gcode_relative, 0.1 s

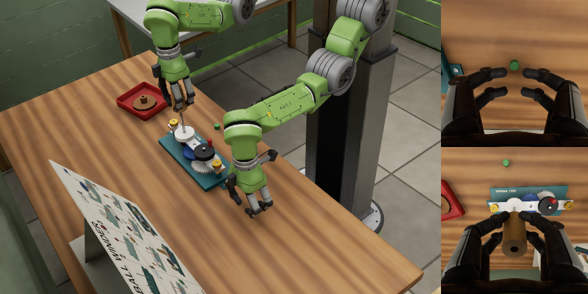R 481 -46 1024, 0 0 -100, 0 100 0, 14, tips 19 -15 145, 18 15 146, -18 16 145, -18 -16 146. L 483 265 880, 0 0 -100, -1 100 0, 22, tips 18 19 130, 18 -19 131, -18 -19 131, -18 19 131. Base. Camera 903 921 1780, -36 -65 -67, -83 56 -10

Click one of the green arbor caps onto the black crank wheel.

T1 G91 G1 X0.3 Y-0.1 Z-3.8 A0.0 B0.0 C0.0 S0.0
T2 G91 G1 X0.0 Y0.0 Z0.0 A0.0 B0.0 C0.0 S22.1
